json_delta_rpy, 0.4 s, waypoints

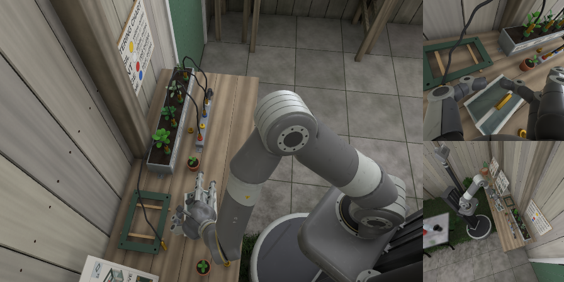R 494 305 111, 76 -10 -64, 4 -98 21, 23, tips 0 -25 158, 30 119 162, 0 22 160, -30 123 159. Base. Camera 164 471 1150, 36 -35 -87, -73 -68 -3

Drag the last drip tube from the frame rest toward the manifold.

{"arm": {"position": {"x": -40.1, "y": 80.8, "z": -27.1}, "rotation": {"roll": -8.5, "pitch": 26.3, "yaw": 0.8}, "grip": 0.16, "thumb": {"thumb_x": 0.0, "thumb_y": -0.3, "thumb_z": -0.1}, "index": {"index_x": 0.0, "index_y": 5.6, "index_z": -5.6}, "middle": {"middle_x": 0.0, "middle_y": 0.1, "middle_z": -0.1}, "ring": {"ring_x": 0.0, "ring_y": 2.8, "ring_z": -2.7}}}
